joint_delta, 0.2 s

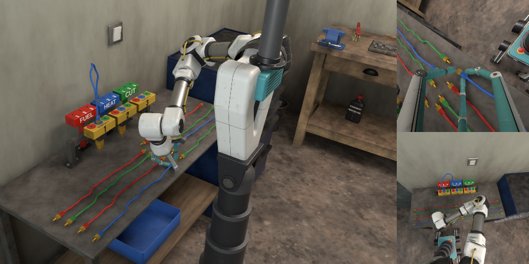R joints 73 27 -121 128 62 -100 20, 326 -169 16, 0 -51 -86, -1 86 -51, 22, tips 0 -26 200, 12 6 199, -11 6 199. Torso joints 445. Base. Camera -290 876 929, 38 -76 -53, -87 -49 8

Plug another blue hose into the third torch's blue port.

R493400480424578427542497t500500500i497500499m502501500 B500500500
